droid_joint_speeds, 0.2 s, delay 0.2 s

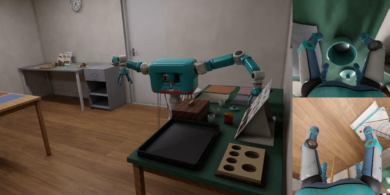R joints 49 102 -20 132 -64 97 141, 306 -374 180, 0 0 -100, 0 100 0, 126, tips 0 -73 123, 72 0 123, 0 72 123, -72 0 123. L joints 91 117 -115 82 -67 68 20, 274 717 46, 1 -1 -100, 69 72 0, 111, tips 0 63 123, 63 0 123, 0 -62 123, -62 0 123. Torso joints 319. Base. Camera 1995 715 635, -85 -44 -29, -44 90 -8

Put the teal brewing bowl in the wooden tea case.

[0.00, -0.01, 0.00, 0.00, 0.00, 0.01, 0.00, 0.00, 0.000, 0.000, 0.000, 0.000, 0.000, 0.000, 0.000, 0.000, 0.000, 0.000, 0.000, 0.000, 0.00, 0.00, 0.00, 0.00, 0.00, 0.00, 0.00, 0.14, 0.000, -0.020, 0.000, -0.012, 0.000, -0.002, 0.000, 0.011, 0.000, 0.011, 0.000, 0.000, 0.000, 0.000, 0.000, 0.00]
